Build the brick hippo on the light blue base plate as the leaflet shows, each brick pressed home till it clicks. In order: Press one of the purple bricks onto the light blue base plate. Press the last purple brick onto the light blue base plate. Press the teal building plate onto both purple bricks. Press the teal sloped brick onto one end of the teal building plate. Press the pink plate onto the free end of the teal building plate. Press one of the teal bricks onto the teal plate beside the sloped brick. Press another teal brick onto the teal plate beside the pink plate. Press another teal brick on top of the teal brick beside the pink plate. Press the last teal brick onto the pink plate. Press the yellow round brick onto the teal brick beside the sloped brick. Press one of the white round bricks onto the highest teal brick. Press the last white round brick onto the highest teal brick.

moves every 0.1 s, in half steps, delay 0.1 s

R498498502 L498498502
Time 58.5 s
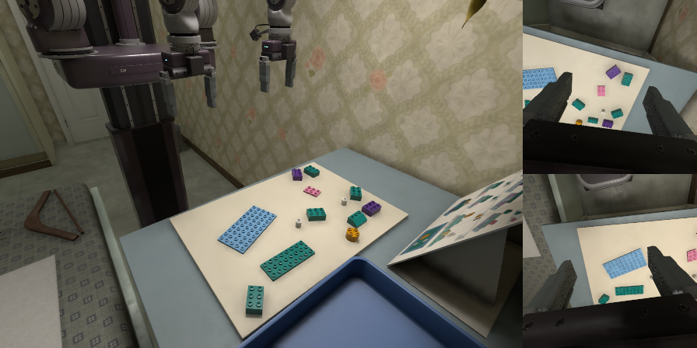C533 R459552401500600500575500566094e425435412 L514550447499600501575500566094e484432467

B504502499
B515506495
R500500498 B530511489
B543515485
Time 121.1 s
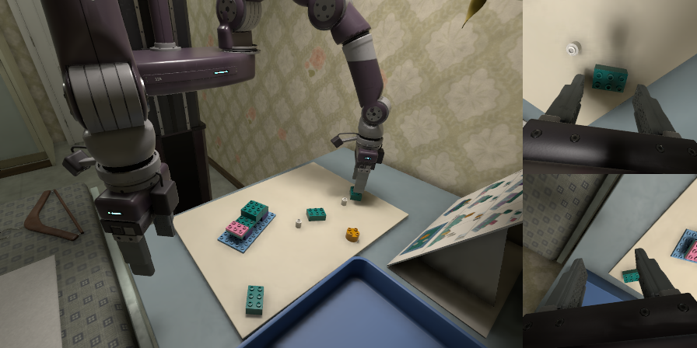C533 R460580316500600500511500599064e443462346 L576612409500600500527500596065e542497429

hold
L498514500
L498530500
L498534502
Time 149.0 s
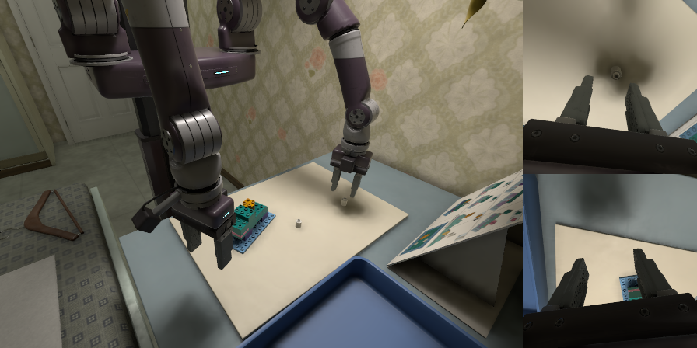C533 R477596327500600500415500553060e457475351 L562611398498600500584501446044e534495422

hold
hold
hold
hold
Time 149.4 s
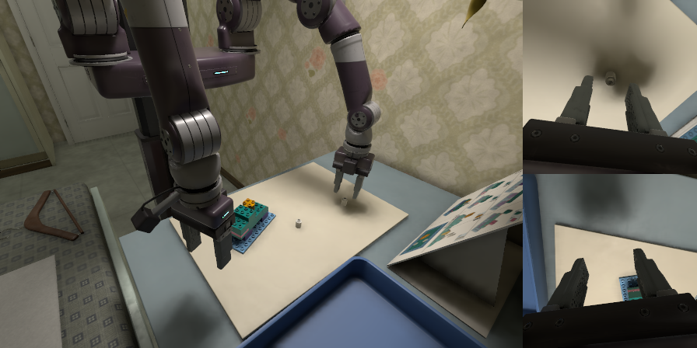C533 R477596327500600500415500553060e457476351 L564612398499600500584500446044e535496423

L500514502500500498492
L500528502
L500532500
L500526500
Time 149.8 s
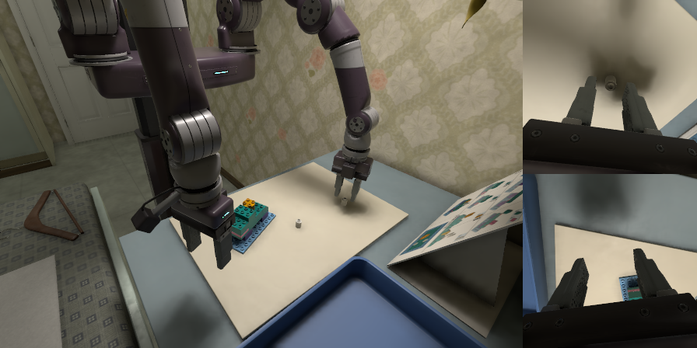C533 R477596327500600500415500553060e457476351 L564616398500600500584500446036e535499422

L500518502
L498508502
L498502502
hold
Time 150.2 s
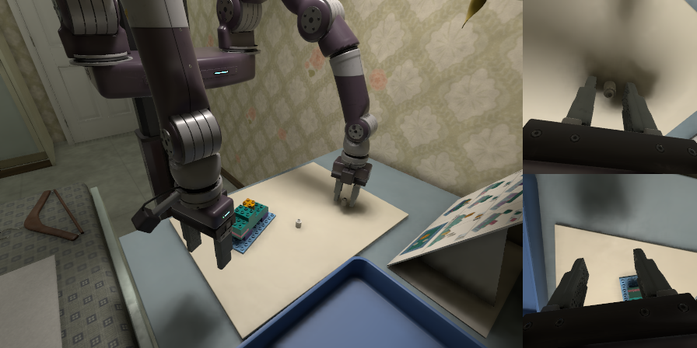C533 R477596327500600500415500553060e457476351 L564620398500600500584500446036e535503422

hold
hold
L500498500500500500464
hold
hold
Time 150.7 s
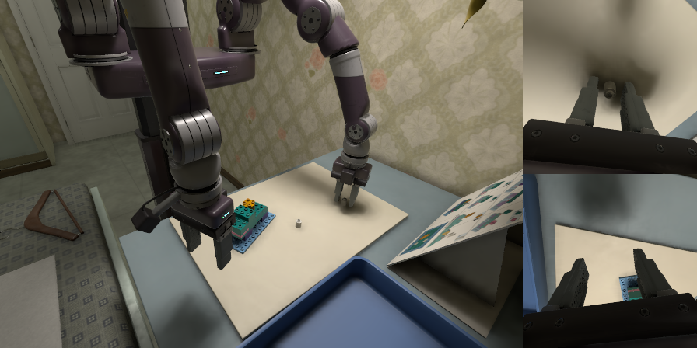C533 R477596327500600500415500553060e457476351 L564620398500600500584500446017e535503422

hold
L490486498500496500500
L477466491500488500500
L455452481498472500500
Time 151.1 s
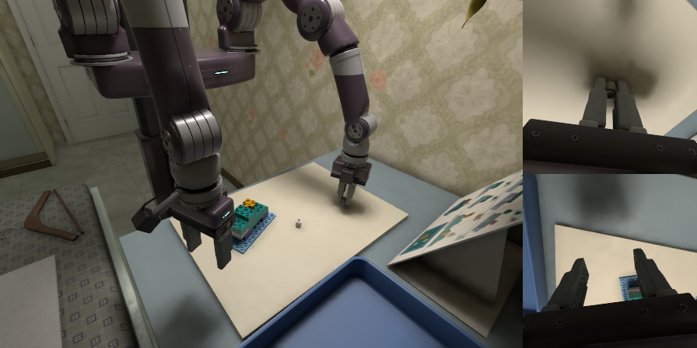C533 R477596327500600500415500553060e457476351 L563619398500600500585500448014e535502422

L427450469500454502500
L406456461500444502500
L399460456500438502500
L397466455500436502500e436468475
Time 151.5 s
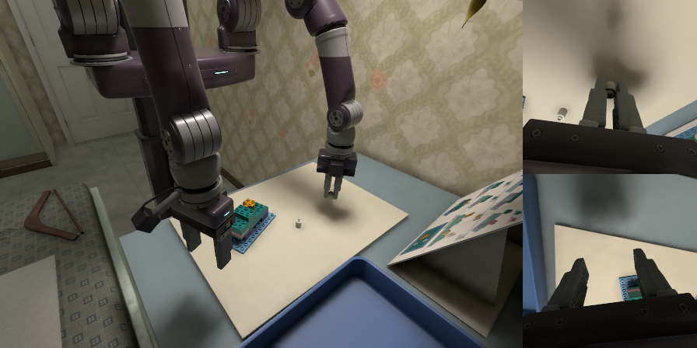C533 R477596327500600500415500553060e457476351 L548609391501600500598499479014e527491418

L397468455499436504500
L397470455499436504500
L395472455499434504500
L395474455499434504500
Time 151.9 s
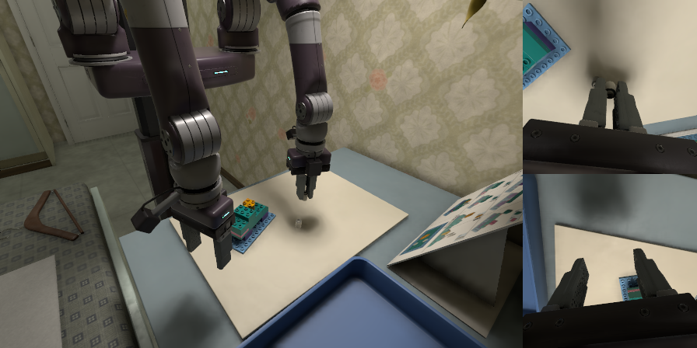C533 R477596327500600500415500553060e457476351 L528603381501600500597499525014e513485412

L395476455499436504500
L393480453500434502500
L393486453500434502500
L404496459497442504500
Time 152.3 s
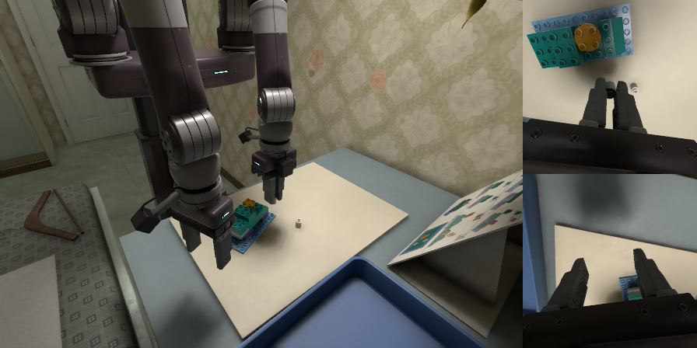C533 R477596327500600500415500553060e457476351 L506598371501600501575498566014e499481407

L428508472497456504500
L456512483500472502500
L481508494500488502500
hold
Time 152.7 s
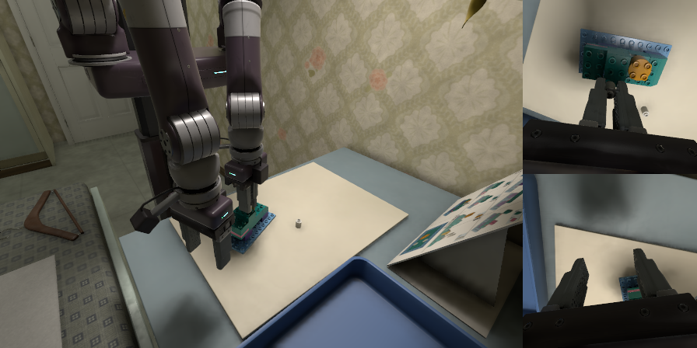C533 R477596327500600500415500553060e457476351 L494600366501600501554499584014e490483404

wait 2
L500498502
hold
L500502502502500500500
L500508502
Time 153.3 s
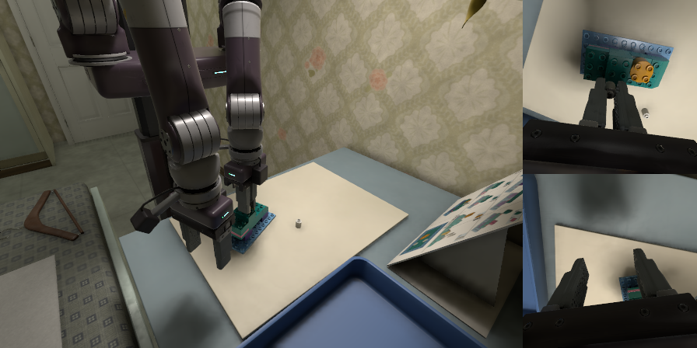C533 R477596327500600500415500553060e457476351 L493600366500600500554500584014e490484403

L502510500502500500500
L504510501
L502510502
L499512504
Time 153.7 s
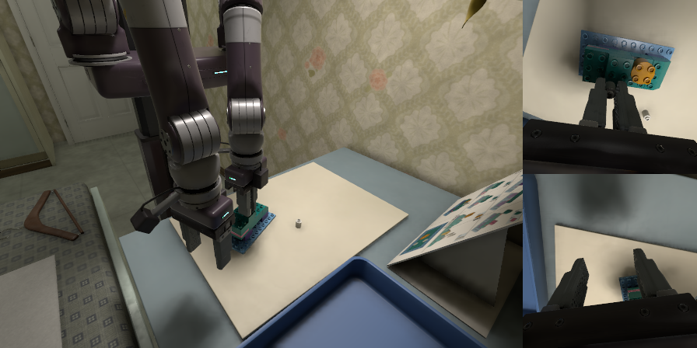C533 R477596327500600500415500553060e457476351 L494602365500600502554499584014e490486402

L499510504
hold
L499504504
L499500504
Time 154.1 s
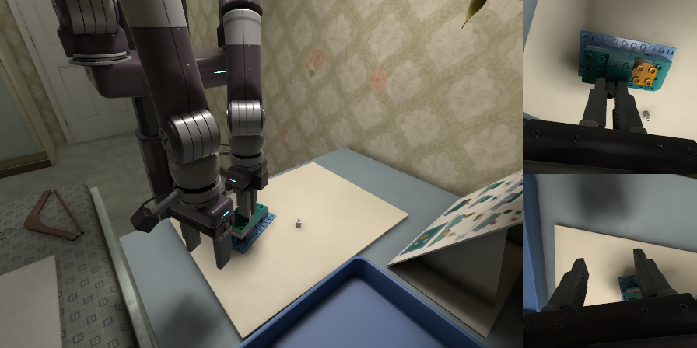C533 R477596327500600500415500553060e457476351 L494603365500600501554499584014e490486402

hold
L499498504
hold
hold
hold
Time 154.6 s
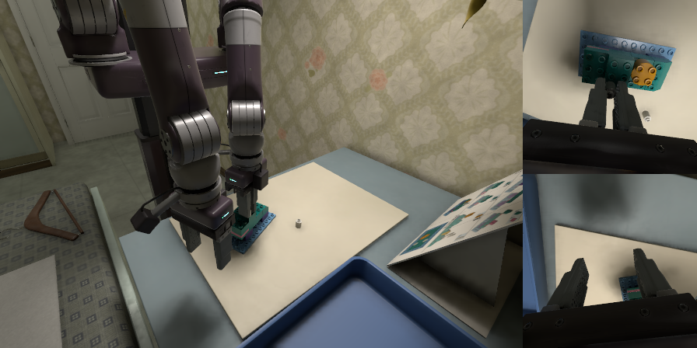C533 R477596327500600500415500553060e457476351 L494603366500600502554499584014e490486402

hold
hold
L499498504
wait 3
L500498502500500500522
hold
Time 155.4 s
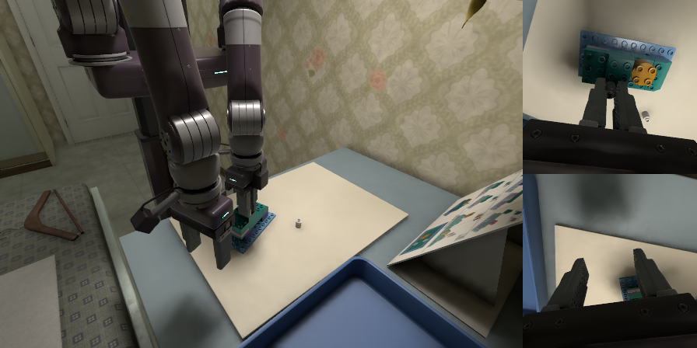C533 R477596327500600500415500553060e457476351 L494603366500600502554499584014e490486402

hold
hold
L500496502
L500490502
L505476505
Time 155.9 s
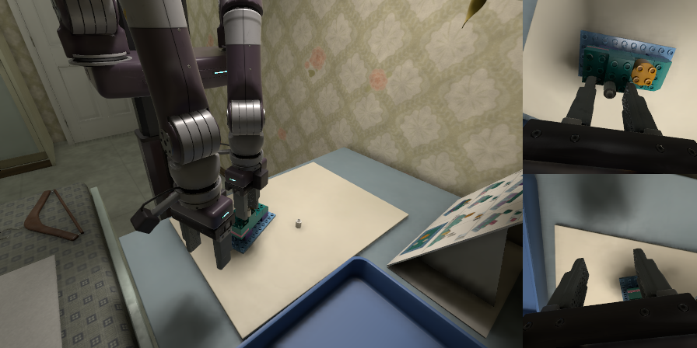C533 R477596327500600500415500553060e457476351 L494603366500600502554499584036e490486402

L515458507
L538458514
L569474524498500500500
Re500502498 L592502530e555504521
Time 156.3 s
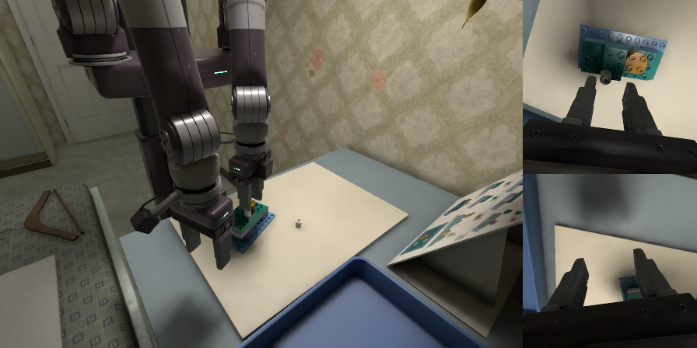C533 R477596327500600500415500553060e457476351 L497596367500600501554499584036e493480405

L598528531
L594548531500500498500
L584560527498500498500
L567562523
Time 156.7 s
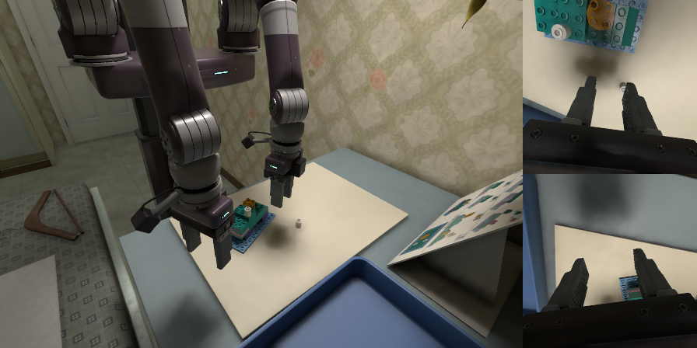C533 R477596327500600500415500553060e457476351 L516600373499600501554500584036e504484408

L544556517
L523538509
L507518504
L500504502
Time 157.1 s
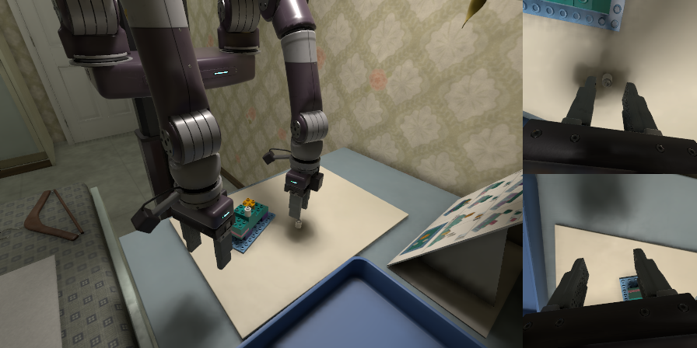C533 R477596327500600500415500553060e457475351 L526612376499600500554500584036e512493408

hold
hold
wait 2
L500498500
hold
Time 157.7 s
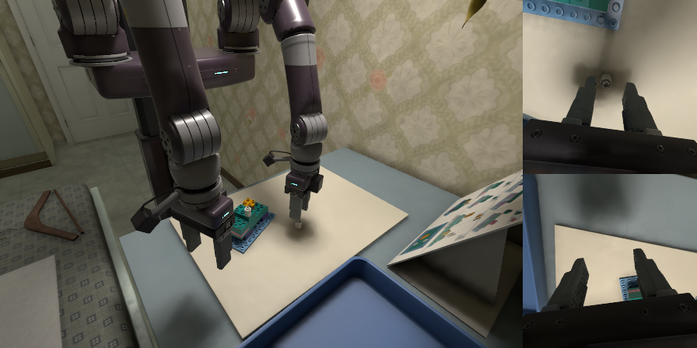C533 R477596327500600500415500553060e457475351 L527612376500600500554500584036e512494408

hold
hold
L501514494
L502528490
L501532494
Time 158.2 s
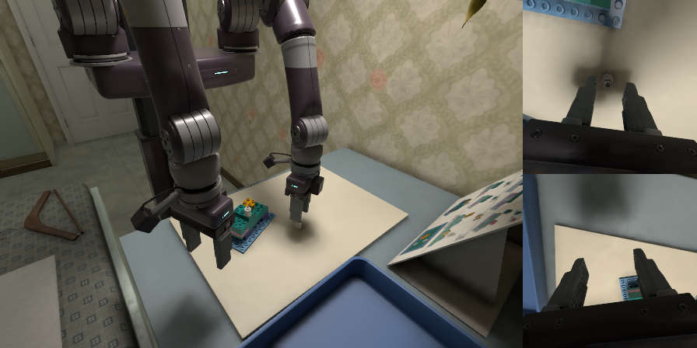C533 R477596327500600500415500553060e457475351 L527614375500600500554500584036e512495407

L500526498
L500518502
L497510504
hold
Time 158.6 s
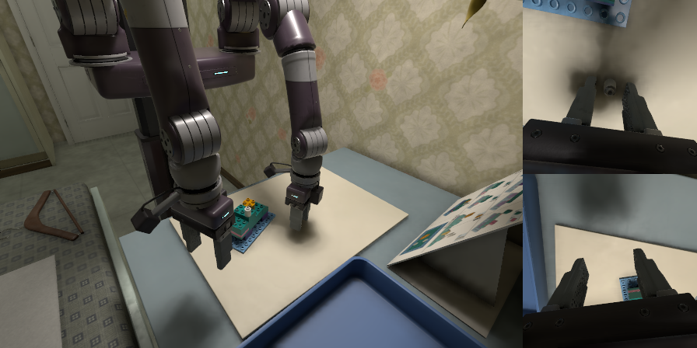C533 R477596327500600500415500553060e457475351 L527620374500600500554500584036e512501406

L500500500
hold
hold
L500498502498500500464
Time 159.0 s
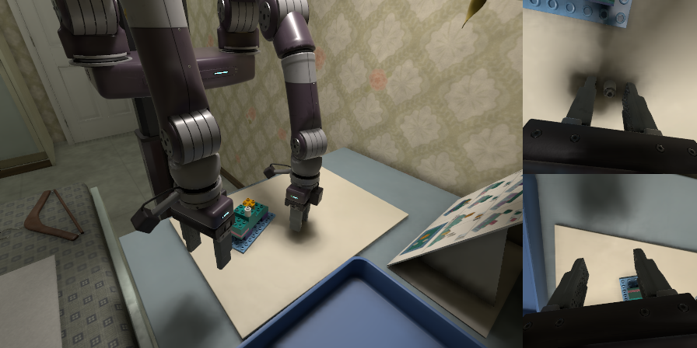C533 R477596327500600500415500553060e457475351 L527620374500600500554500584036e512502406

hold
hold
hold
L498492502
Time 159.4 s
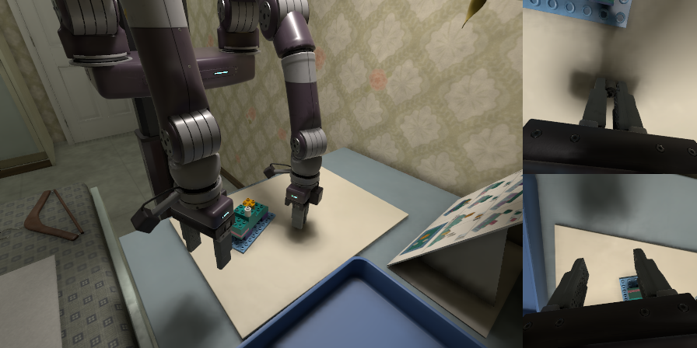C533 R477596327500600500415500553060e457475351 L527620374500600499554501584014e512502406

L490468500
L476440499
L448418496
L420410494
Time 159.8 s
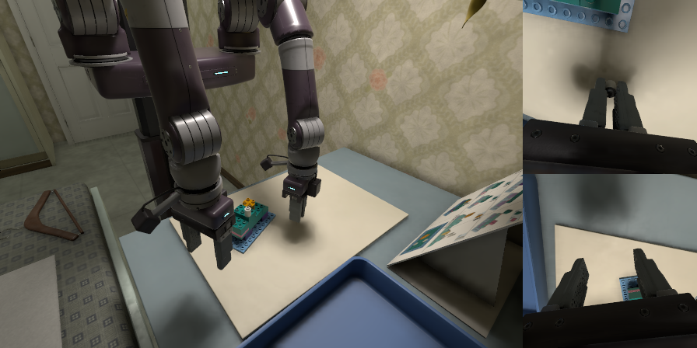C533 R477596327500600500415500553060e457475351 L524612374500600499554501584014e511496406

L398416492
L385430492
L378452490504500503500
L380478491
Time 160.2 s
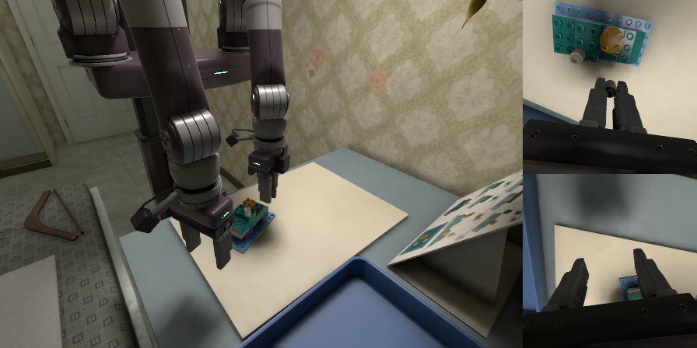C533 R477596327500600500415500553060e457476351 L503596372501600499554500584014e497480408

L412510493
L448534496
L478530498
L494514501
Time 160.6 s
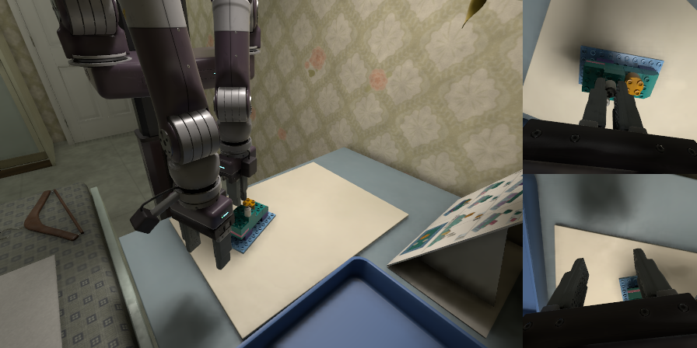C533 R477596327500600500415500553060e457476351 L487599370501600501553499584014e487480405

hold
hold
hold
hold
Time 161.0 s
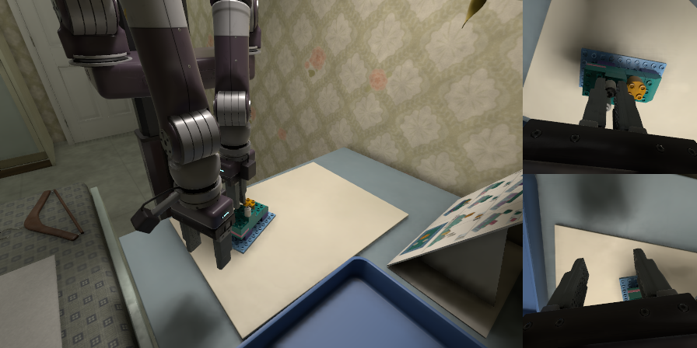C533 R477596327500600500415500553060e457476351 L487600370500600500553500584014e486482405

L500502502
L500508502502500500500
L500510502
L502510500
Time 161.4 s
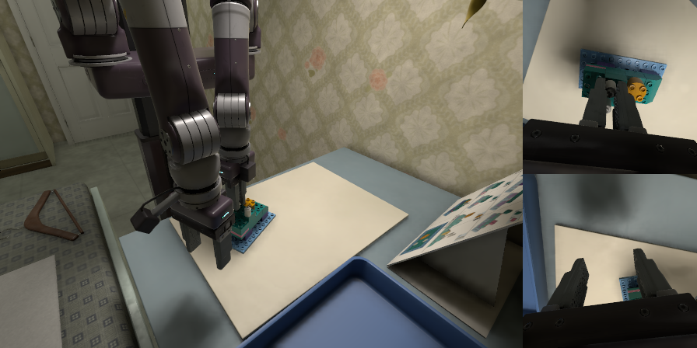C533 R477596327500600500415500553060e457476351 L487601370500600501554499584014e486483405

Re500502498 L502512500e502516502
L502516502
hold
hold
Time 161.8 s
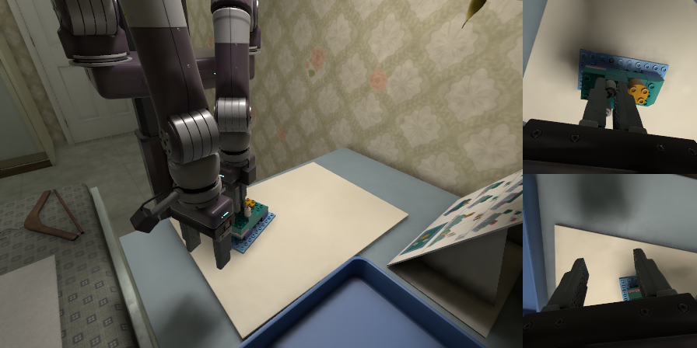C533 R477596327500600500415500553060e457476351 L487603370500600501554499584014e486485405

L500504502
L500500502
hold
hold
hold
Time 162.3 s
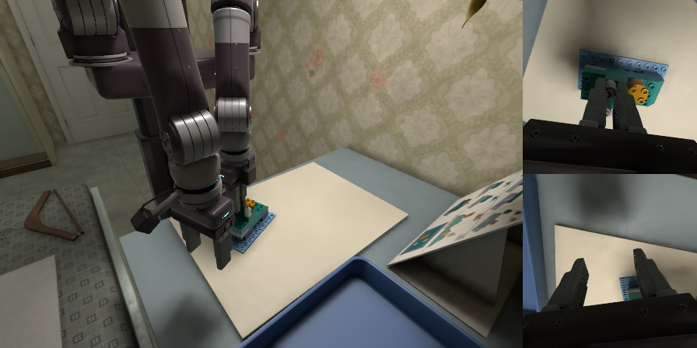C533 R477596327500600500415500553060e457476351 L487603370500600501553499584014e486485405

L500500502500500500540
L500500502500500500540
L500500502500500500540
L500500502500500500540
L500500502500500500540
L500500502500500500540
L500498502500500500540
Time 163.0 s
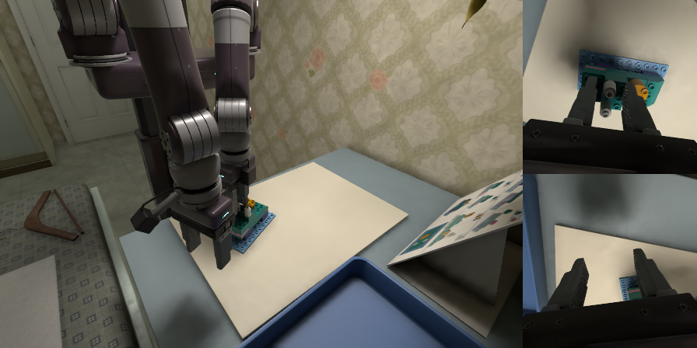C533 R477596327500600500415500553060e457476351 L487603370500600501553499584050e486485405

L500496502500500500531
hold
hold
L500496502
L500490502
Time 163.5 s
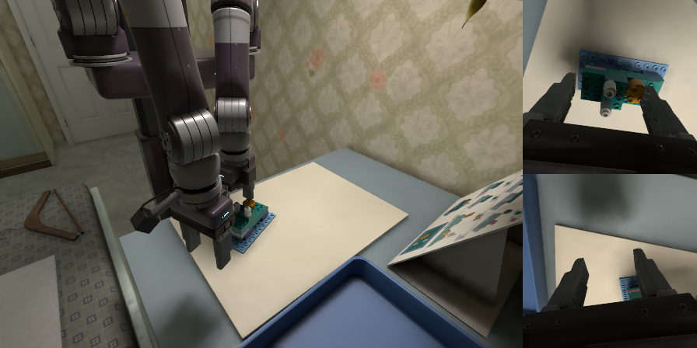C533 R477596327500600500415500553060e457475351 L487603370500600501554499584085e486485405

L506476511
L517456526
L534436543
L551422563
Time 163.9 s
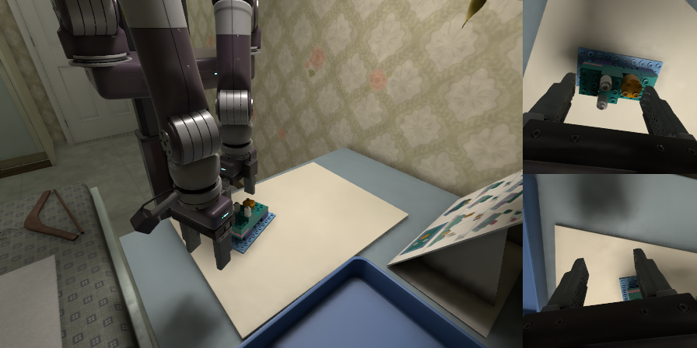C533 R477596327500600500415500553060e457475351 L489598372500600501554499584085e487480407

L556426568
L546442558
L531462539502500498500
L513482517
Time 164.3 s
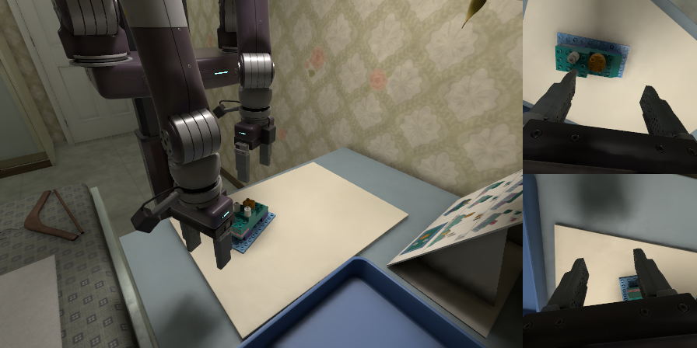C533 R477596327500600500415500553060e457476351 L499584384499600500553500585085e493465418

L503496507
hold
hold
hold
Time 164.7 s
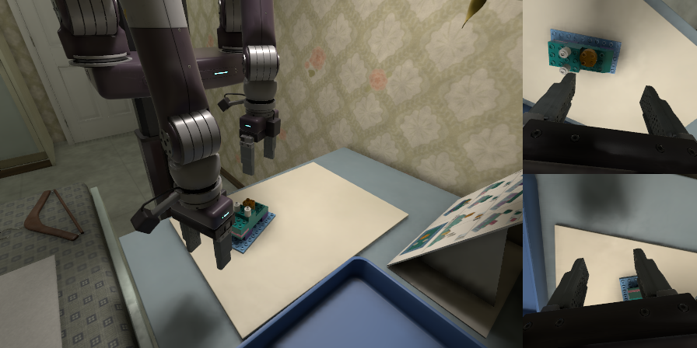C533 R477596327500600500415500553060e457476351 L501582386500600501553499585085e494463419

hold
hold
hold
hold
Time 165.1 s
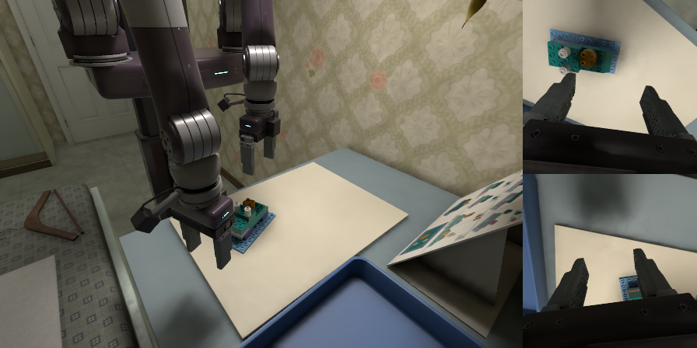C533 R477596327500600500415500553060e457476351 L501582386500600501553499585085e494463419

hold
hold
hold
hold
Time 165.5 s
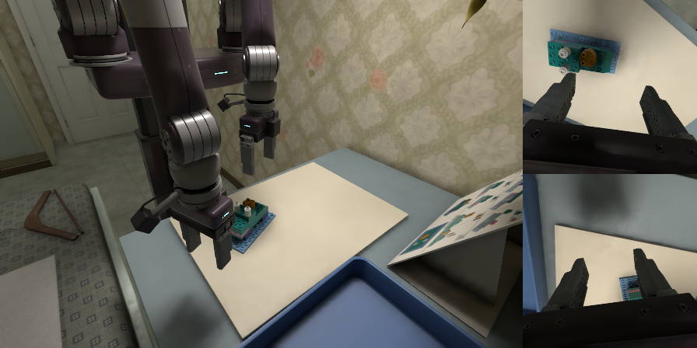C533 R477596327500600500415500553060e457476351 L501582386500600501553499585085e494463419

done
